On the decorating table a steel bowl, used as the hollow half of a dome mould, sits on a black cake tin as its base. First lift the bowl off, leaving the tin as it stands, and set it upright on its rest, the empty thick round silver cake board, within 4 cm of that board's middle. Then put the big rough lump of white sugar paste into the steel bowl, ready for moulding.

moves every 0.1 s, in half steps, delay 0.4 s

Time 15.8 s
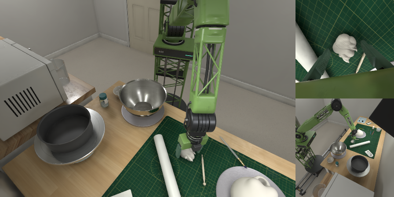C544 R548683345500600500597500525092e549522407

R500500500500500500463
hold
hold
hold
hold
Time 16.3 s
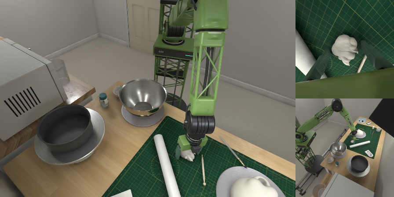C544 R548684345500600500597500525091e549523406

hold
hold
hold
R500486500500500500496
R498470502
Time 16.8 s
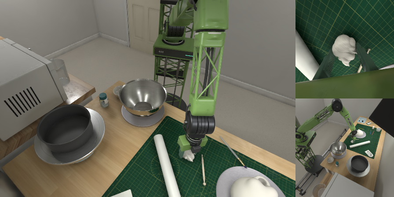C544 R548684345500600500597500525057e549523406

R498446502
R497426505
R490414516
R482412527
R475422534
R473434536
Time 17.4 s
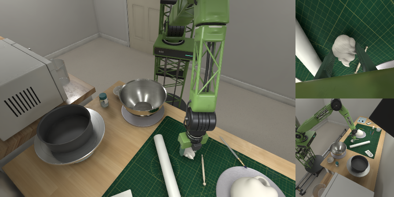C544 R548676345500600500597500525056e549515411

R476456530
R485474520
R493490509
hold
R500498500
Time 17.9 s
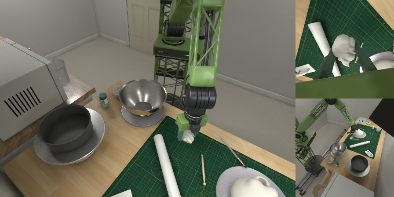C544 R542655353500600500597500525055e545499424

hold
R500498502500500500494
R492496511
R481490523
R466482545
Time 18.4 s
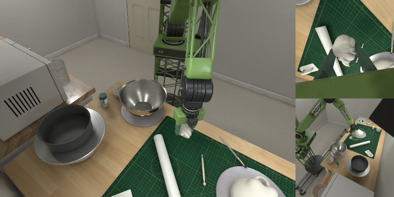C544 R541653355500600500597500525055e544498425

R453476565
R442472577
R439476581
R439482581
R437484582
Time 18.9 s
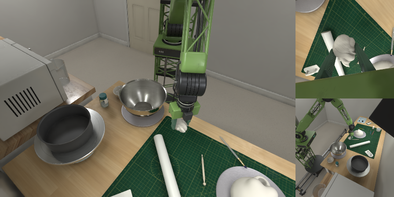C544 R534649364500600500597500525052e540492431

R437488584
R437494584
R437504584
R439514581
R442532577
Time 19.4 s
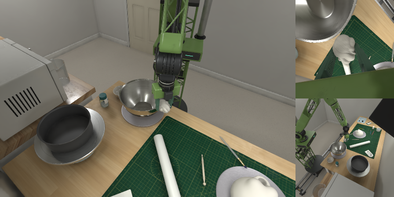C544 R516645387500600500597500525052e528481444

R447550570
R459572554
R471586538
R483596523
R492594511
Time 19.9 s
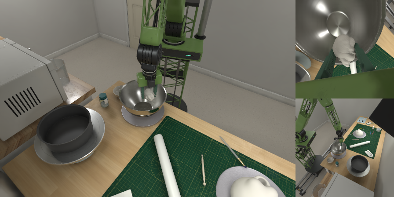C544 R500652409500600500597500525052e514481449

R497576505
R498554502
R500534502
R500522500
R500510500
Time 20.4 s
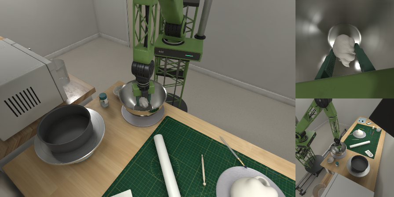C544 R496676415500600500597500525052e503499434

hold
hold
R500500498
hold
hold
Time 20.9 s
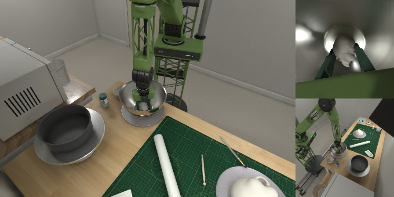C544 R496681415500600500597500525051e501503430

R500500500500500500522
hold
hold
hold
hold
hold
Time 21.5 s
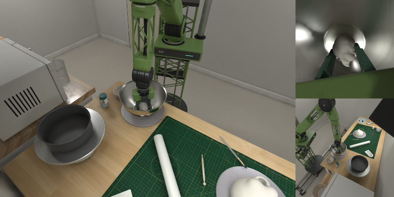C544 R496681415500600500597500525066e502504430

R500494500
R500482500
R500462500
R500442500
R500424502500500500509
R500410502
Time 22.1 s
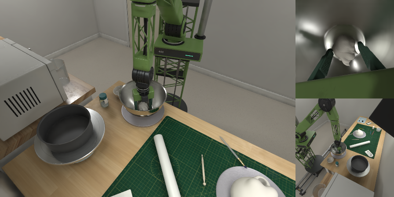C544 R495680415500600500597500525073e502502431

R500402500500500500526
R502400502
R503404506500500500514
R503410510
R504428512
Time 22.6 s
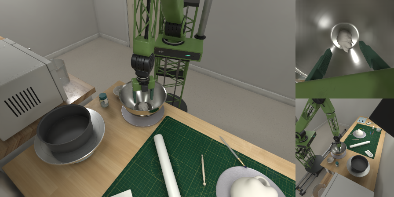C544 R495658415500600500597500525090e508484447

R504454512
R503476506
hold
hold
R500502500
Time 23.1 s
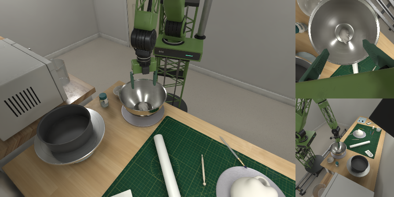C544 R496636417499600499597501525104e515469465

hold
hold
hold
hold
hold
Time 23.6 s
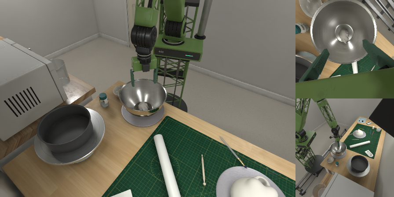C544 R497635418500600500597500525104e516468466

hold
hold
hold
hold
hold
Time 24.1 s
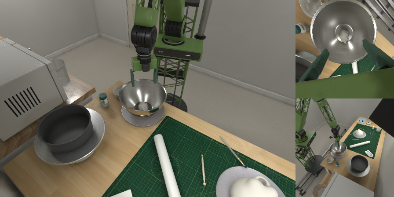C544 R497635418500600500597500525104e516468466

hold
hold
hold
hold
hold
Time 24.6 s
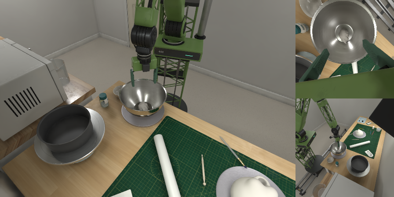C544 R497635418500600500597500525104e516468466

done
